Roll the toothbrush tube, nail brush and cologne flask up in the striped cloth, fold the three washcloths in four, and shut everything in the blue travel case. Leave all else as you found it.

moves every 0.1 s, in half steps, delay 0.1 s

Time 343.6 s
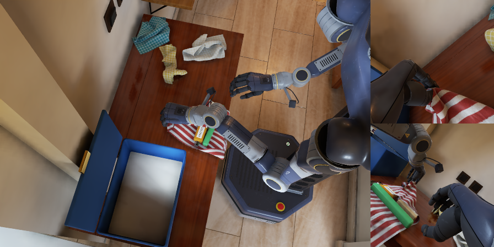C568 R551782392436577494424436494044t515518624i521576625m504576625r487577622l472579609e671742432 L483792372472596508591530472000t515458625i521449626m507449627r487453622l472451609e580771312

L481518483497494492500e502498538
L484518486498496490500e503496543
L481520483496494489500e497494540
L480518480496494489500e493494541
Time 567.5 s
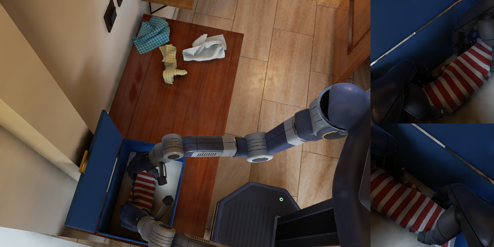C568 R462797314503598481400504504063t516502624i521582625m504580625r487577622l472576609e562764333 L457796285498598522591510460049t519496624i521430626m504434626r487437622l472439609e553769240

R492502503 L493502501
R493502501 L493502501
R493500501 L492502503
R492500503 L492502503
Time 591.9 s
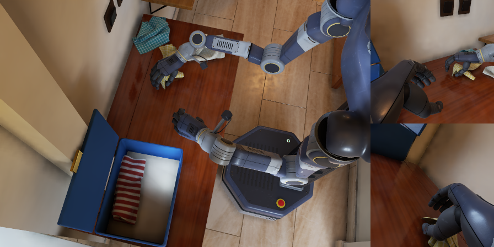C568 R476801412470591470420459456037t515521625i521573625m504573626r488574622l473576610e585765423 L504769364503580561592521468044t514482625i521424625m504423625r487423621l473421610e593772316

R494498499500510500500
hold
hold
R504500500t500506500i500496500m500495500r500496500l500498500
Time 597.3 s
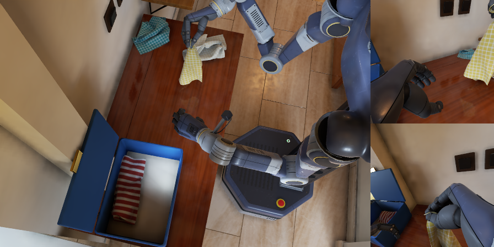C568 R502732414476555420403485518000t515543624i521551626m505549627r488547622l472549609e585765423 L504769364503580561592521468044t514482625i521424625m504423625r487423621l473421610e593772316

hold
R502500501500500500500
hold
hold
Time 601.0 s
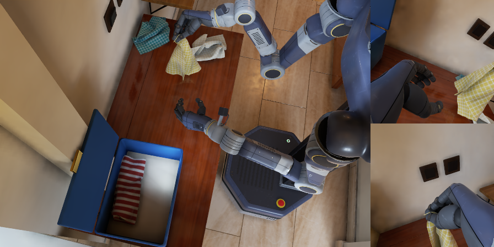C568 R492727417439563451431489571000t515543624i521551626m505549627r488547622l472549609e582765416 L503769378489543590599501512044t514482625i521424625m504423625r487423621l473421610e606771309

hold
hold
hold
hold
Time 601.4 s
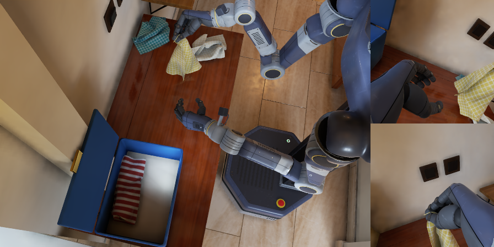C568 R492727417439563451431489571000t515543624i521551626m505549627r488547622l472549609e582765416 L503769378489543590599501512044t514482625i521424625m504423625r487423621l473421610e606771309

hold
hold
hold
hold
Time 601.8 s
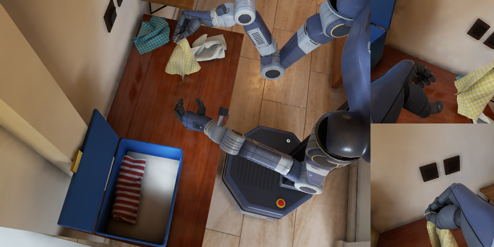C568 R492727417440563451431489571000t515543624i521551626m505549627r488547622l472549609e582765416 L503769378489543590599501512044t514482625i521424625m504423625r487423621l473421610e606771309

hold
hold
hold
hold
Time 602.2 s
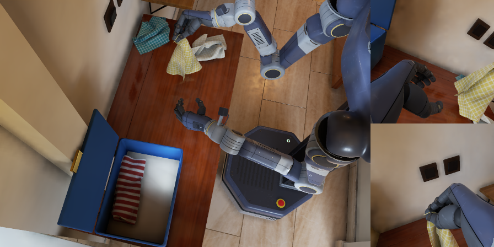C568 R492727417440563451431489571000t515543624i521551626m505549627r488547622l472549609e582765416 L503769378489543590599501512044t514482625i521424625m504423625r487423621l473421610e606771309

hold
hold
hold
hold
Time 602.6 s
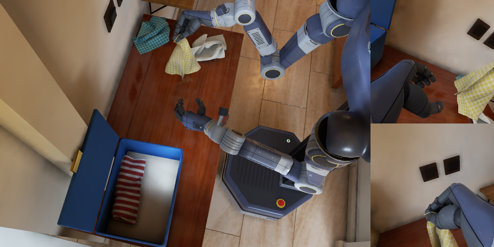C568 R492727417439563451431489571000t515543624i521551626m505549627r488547622l472549609e582765416 L503769378489543590599501512044t514482625i521424625m504423625r487423621l473421610e606771309

hold
hold
hold
hold
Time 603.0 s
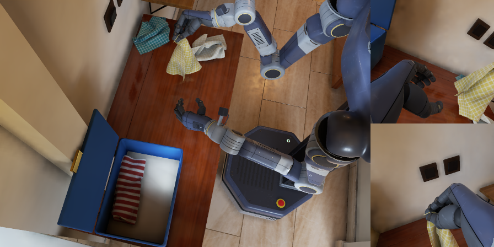C568 R492727417439563451431489571000t515543624i521551626m505549627r488547622l472549609e582765416 L503769378489543590599501512044t514482625i521424625m504423625r487423621l473421610e606771309

L500504520503498499500
L497508540504494500500
L496506547506494501500
L498506548506494501500
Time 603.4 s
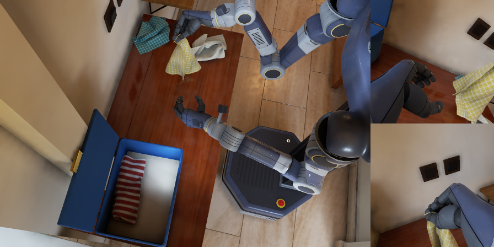C568 R492727417439563451431489571000t515543624i521551626m505549627r488547622l472549609e582765416 L503770383487541590599500514044t514482625i521424625m504423625r487423621l473421610e605771309

L498506548505494502500
L499506546505494502500
L499508546506494501500
L498506543506496501500
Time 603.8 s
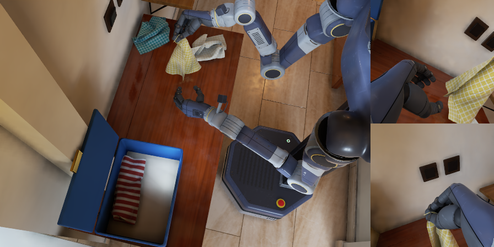C568 R492727417439563451431489571000t515543624i521551626m505549627r488547622l472549609e582765416 L502772393482537591598500519044t514482625i521424625m504423625r487423621l473421610e601772310

L499502526
hold
L503500499500498500500
L503500497
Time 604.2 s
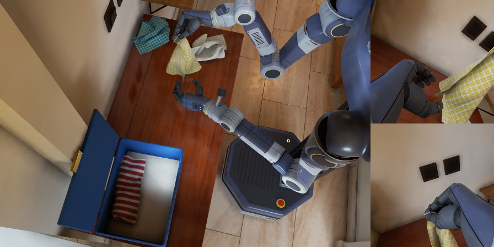C568 R492727417440563451431489571000t515543624i521551626m505549627r488547622l472549609e582765416 L501773400481534592598500520044t514482625i521424625m504423625r487423621l473421610e598772311

hold
hold
hold
L500502511
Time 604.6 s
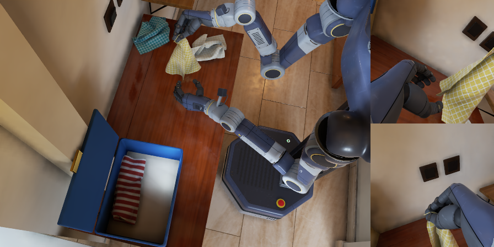C568 R492727417439563451431489571000t515543624i521551626m505549627r488547622l472549609e582765416 L501773399480534592598500521044t514482625i521424625m504423625r487423621l473421610e598772311

L497506521
L496508523
L496508523
L496508524
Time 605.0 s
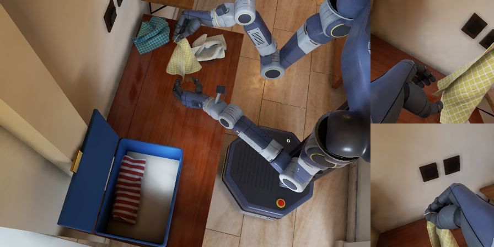C568 R492727417440563451431489571000t515543624i521551626m505549627r488547622l472549609e582765416 L500775403480534592598500521044t514482625i521424625m504423625r487423621l473421610e595772312

L496506524
L496508523
L497506521
L499504513
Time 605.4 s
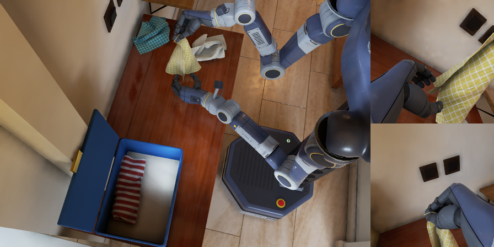C568 R492727417439563451431489571000t515543624i521551626m505549627r488547622l472549609e582765416 L499777409480534592598500521044t514482625i521424625m504423625r487423621l473421610e591772314

hold
hold
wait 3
Lt501493500i500505500m500505500r500505500l500503500
hold
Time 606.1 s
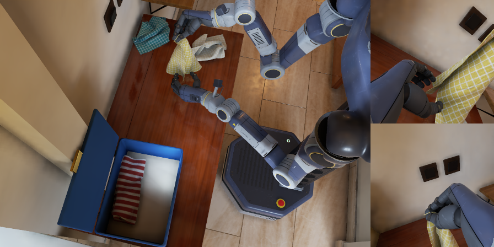C568 R492727417439563451431489571000t515543624i521551626m505549627r488547622l472549609e582765416 L499777410480534592598500521044t514482625i521424625m504424625r487423621l473421610e590772315

Lt500493500i500505500m500505500l500503500
Lt500495500i500505500m500505500r500505500l500503500
Lt500495500i500505500m500505500l500503500
Lt500495500i500505500m500505500r500504500l500504500
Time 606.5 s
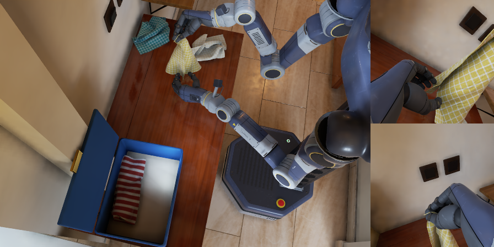C568 R492727417439563451431489571000t515543624i521551626m505549627r488547622l472549609e582765416 L499777410480534592598500521028t515474625i521431625m504431625r487430621l472426610e590772315

Lt500495500i500505500m500505500r500504500l500504500
Lt500495500i500505500m500505500r500504500l500504500
Lt500495500i500505500m500505500r500504500l500505500
Lt500495500i500505500m500505500r500504500l500505500
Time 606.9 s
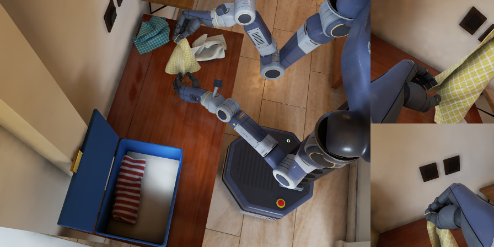C568 R492727417439563451431489571000t515543624i521551626m505549627r488547622l472549609e582765416 L499777410480534592598500521016t515468625i521437625m504437625r487435621l472430610e590772315

Lt500495500i500505500m500505500r500504500l500506500
Lt500495500i500506500m500505500r500504500l500506500
Lt500495500i500506500m500505500r500504500l500506500
Lt500495500i500506500m500505500r500505500l500506500
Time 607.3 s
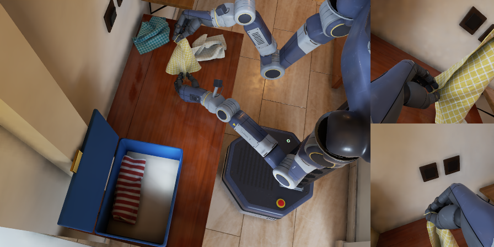C568 R492727417439563451431489571000t515543624i521551626m505549627r488547622l472549609e582765416 L499777410480534592598500521004t515462625i521443626m504443625r487440621l472438610e590772315

Lt500494500i500506500m500505500r500505500l500506500
Lt500493500i500507499m500506500r500505500l500506499
Lt500492499i500508498m500506500r500505500l500506499
Lt500494498i499506498m500502499r500506500l500507500
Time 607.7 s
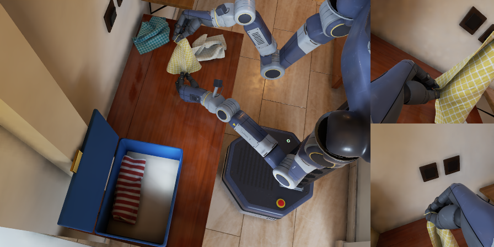C568 R492727417439563451431489571000t515543624i521551626m505549627r488547622l472549609e582765416 L499777410480534592598500521000t515461626i522446627m504448626r487446621l472445609e590772315

Lt501479493i498513495m501506497r500507500
Lt503467486i497519492m501509495
Lt504459482i497521490m501511495
hold
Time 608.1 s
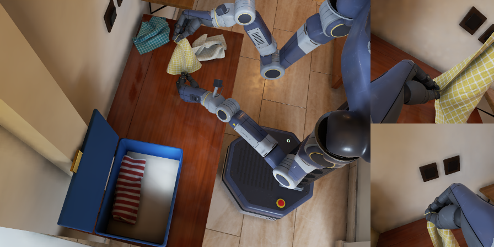C568 R492727417439563451431489571000t515543624i521551626m505549627r488547622l472549609e582765416 L499777410480534592598500521000t515461626i522449626m504452625r487453622l472451610e590772315

hold
hold
hold
hold
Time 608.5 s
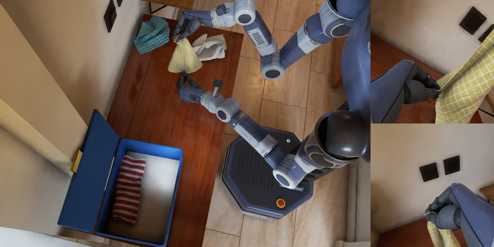C568 R492727417439563451431489571000t515543624i521551626m505549627r488547622l472549609e582765416 L499777410480534592598500521000t514459626i523449626m504452626r487453621l472451610e590772315

hold
hold
hold
hold
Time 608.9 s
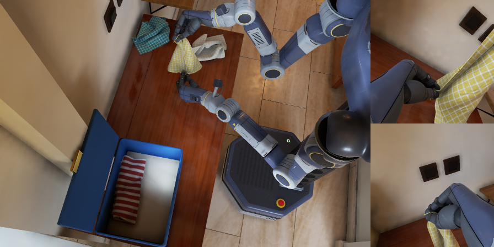C568 R492727417439563451431489571000t515543624i521551626m505549627r488547622l472549609e582765416 L499777410480534592598500521000t514459626i523449626m504452626r487453621l472451610e590772315

hold
hold
hold
hold
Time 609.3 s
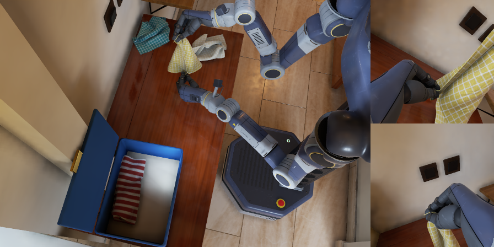C568 R492727417439563451431489571000t515543624i521551626m505549627r488547622l472549609e582765416 L499777410480534592598500521000t514459626i523449626m504452626r487453621l472451610e590772315

hold
hold
hold
hold
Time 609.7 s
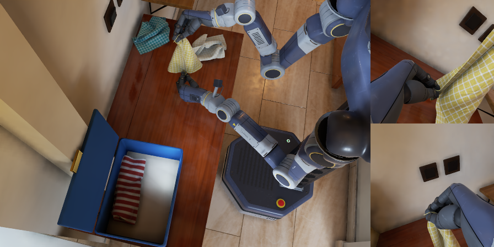C568 R492727417439563451431489571000t515543624i521551626m505549627r488547622l472549609e582765416 L499777410480534592598500521000t514459626i523449626m504452626r487453621l472451610e590772315

hold
hold
hold
R508504497503496499500 L503494475494502504500
R515508496506494501500 L502488452487502505500
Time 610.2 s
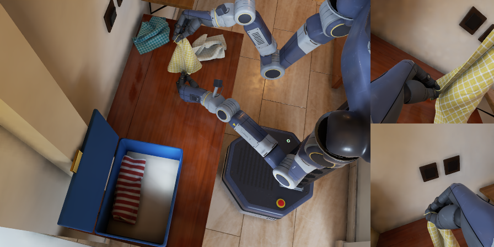C568 R492727417439563451431489571000t515543624i521551626m505549627r488547622l472549609e582765416 L499777410480534592598500521000t514459626i523449626m504452626r487453621l472451610e590772315

R519508493507492503500 L503486444484500506500
R519510493508492501500 L504486447484502506500
R518510495506492501500 L503486451484502506500
R515510496505492502500 L502484452485502509500
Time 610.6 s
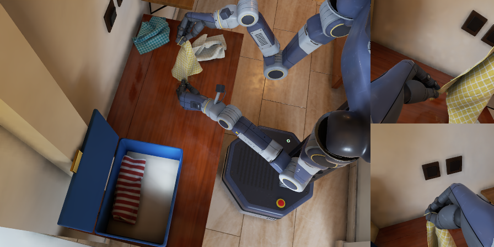C568 R495729416442565451427484567000t515543624i521551626m505549627r488547622l472549609e586766417 L499775399480543588598507520000t513458626i523449626m504451626r487453621l472451610e596772312

R515510496505494502500 L504482453485502509500
R518510495506494501500 L504480453484502506500
R518510495508492501500 L502478457484502506500
R515510496508492501500 L503476460484502506500
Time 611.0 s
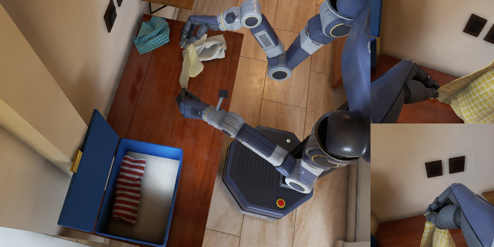C568 R498732415444566451424481562000t515543624i521551626m505549627r488547622l472549609e591768417 L499771388478552582598514517000t513458626i523449626m504451626r487453621l472451610e600772311

R515508496505492502500 L504474462484502506500
R518510495505492502500 L502472461486500507500
R518510495508492501500 L503470464486502507500
R518510495508494501500 L504468467484502506500
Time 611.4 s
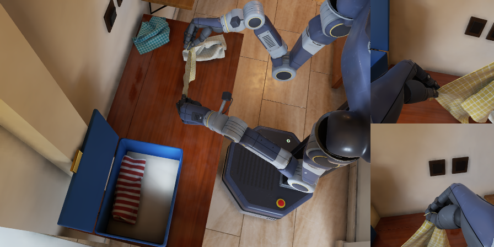C568 R501734414446568451420476556000t515543624i521551626m505549627r488547622l472549609e596770417 L499766379476561576597521514000t513458625i523449626m504451626r487453621l472451610e601772311

R518508495506494501500 L503466469484502506500
R516510494506492501500 L504466471484502506500
R515510496507492503500 L504466476484500506500
R517510497507492503500 L505464478486500507500
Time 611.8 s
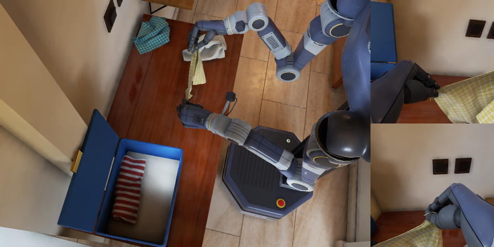C568 R505737413448570452418473550000t515544624i521551626m505549627r488547622l472549609e600771418 L500759372475568568596527509000t513457625i523449626m504451626r487453621l472451610e600772312

R518508495508492501500 L505462478486502507500
R518510495506492501500 L505462480484502506500
R518510495506492501500 L506460483484502506500
R517510497507494503500 L507460485484502506500
